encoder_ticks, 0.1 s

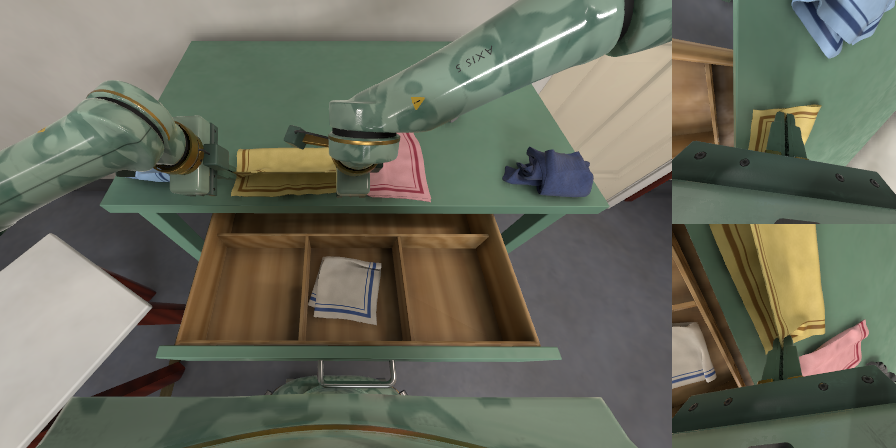R joints 129 10 -123 112 -130 68 1, 537 -19 813, 47 6 -88, 88 0 47, 2. L joints 72 53 -60 127 83 -102 5, 538 204 815, 47 -11 -87, 88 0 47, 2. Torso joints 173. Base. Head 0 60. Camera 212 0 1187, 50 0 -87, 0 -100 0
3518,2165,645,3325,569,2822,2056,2,2868,2653,1365,3493,2993,887,2109,2,173,0,0,2048,2049,2731

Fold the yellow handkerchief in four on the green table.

3513,2159,631,3355,509,2836,2110,0,2836,2671,1361,3535,2938,904,2126,0,173,0,0,2048,2049,2730
